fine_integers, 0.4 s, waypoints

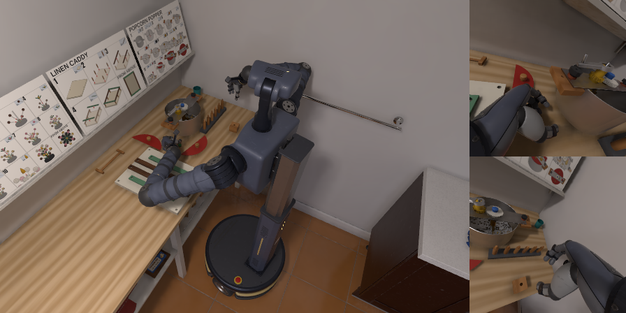R 407 -314 1124, 0 1 -100, 89 -46 0, 45, tips 15 17 124, 24 77 125, 6 77 125, -10 40 66, -21 39 59. L 573 -8 903, 18 -82 -54, -97 -25 6, 25, tips 15 -19 124, 15 -74 125, 6 -43 74, -10 -40 65, -21 -39 59. Base. Camera -333 761 2090, 36 -56 -75, -80 -60 7
40692,-31427,112406,-26799,-16332,-87,4471,1505,1705,12430,2377,7665,12549,595,7687,12512,-1013,3992,6581,-2117,3907,5931,57322,-762,90333,18534,-13920,9552,2452,1500,-1924,12426,1494,-7446,12520,601,-4306,7373,-1006,-3989,6457,-2123,-3872,5887,0,0,0

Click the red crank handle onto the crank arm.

40955,-31543,112288,-26778,-16318,-56,4494,1500,1714,12431,2370,7616,12534,605,7646,12503,-1020,3988,6569,-2088,3900,5936,57162,-1139,89219,18445,-13691,9489,2693,1499,-1724,12526,1494,-7746,12620,601,-4306,7673,-987,-3983,6583,-2122,-3947,5972,1,0,0
